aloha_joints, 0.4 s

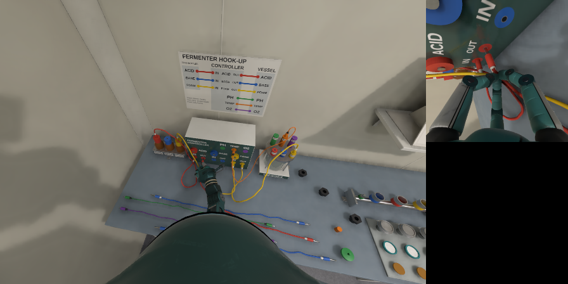R joints 4 2 63 142 -33 48, 552 68 55, 72 36 -59, -64 1 -77, 0, tips 0 -4 151, 9 5 152, -7 4 153. Torso joints 837. Base. Camera 98 4 875, 62 -1 -79, -1 -100 0
[0.067, 0.027, 1.100, 2.487, -0.581, 0.833, 0.00, 0.000, -0.004, 0.151, 0.009, 0.005, 0.152, -0.007, 0.004, 0.153, 0.837, 0.000, 0.000, 0.000]

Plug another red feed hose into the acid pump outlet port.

[0.064, -0.001, 1.139, 2.495, -0.581, 0.825, 0.20, 0.000, -0.025, 0.153, 0.020, 0.011, 0.153, -0.019, 0.011, 0.152, 0.837, 0.000, 0.000, -0.001]
